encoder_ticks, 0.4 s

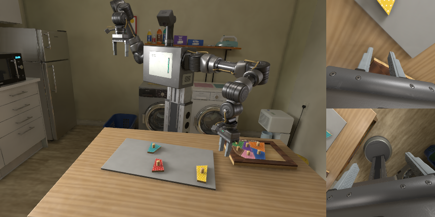R joints 161 19 -121 121 -49 55 -166, 360 -140 473, 0 0 -100, 0 -100 0, 110. L joints 78 86 -94 97 -75 -2 -110, 349 620 85, -1 0 -100, -51 -86 0, 36. Torso joints 763. Base. Camera 1127 900 543, -72 -62 -32, -66 75 5
3879,2269,675,3430,1485,2668,158,110,2937,3026,980,3147,1198,2020,794,36,763,0,0,2048

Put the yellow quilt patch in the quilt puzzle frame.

3881,2268,676,3428,1484,2672,158,110,2995,2833,927,2956,1193,2051,801,36,762,0,0,2048
